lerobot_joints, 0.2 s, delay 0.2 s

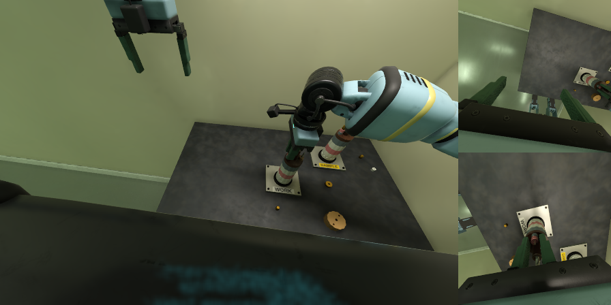R joints 102 36 -86 107 -91 93 -18, 444 -142 180, 0 0 -100, 100 -1 0, 20. L joints 142 36 -107 86 119 -98 48, 484 217 395, 0 0 -100, 0 -100 0, 110. Torso joints 489. Base. Camera 126 10 556, 61 8 -79, 13 -99 0
{"right_j1.pos": 102.2, "right_j2.pos": 35.6, "right_j3.pos": -86.1, "right_j4.pos": 106.6, "right_j5.pos": -90.9, "right_j6.pos": 93.2, "right_j7.pos": -18.2, "right_grip.pos": 19, "left_j1.pos": 141.5, "left_j2.pos": 35.8, "left_j3.pos": -107.2, "left_j4.pos": 86.1, "left_j5.pos": 119.1, "left_j6.pos": -97.7, "left_j7.pos": 47.8, "left_grip.pos": 100, "t1.pos": 489.0, "forward.pos": 0.0, "left.pos": 0.0, "turn_left.pos": 0.0}

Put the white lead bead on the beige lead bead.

{"right_j1.pos": 102.4, "right_j2.pos": 35.6, "right_j3.pos": -85.9, "right_j4.pos": 106.6, "right_j5.pos": -90.8, "right_j6.pos": 93.3, "right_j7.pos": -18.2, "right_grip.pos": 20, "left_j1.pos": 141.5, "left_j2.pos": 35.8, "left_j3.pos": -107.2, "left_j4.pos": 86.1, "left_j5.pos": 119.1, "left_j6.pos": -97.7, "left_j7.pos": 47.8, "left_grip.pos": 100, "t1.pos": 489.0, "forward.pos": -0.1, "left.pos": 0.1, "turn_left.pos": 0.0}
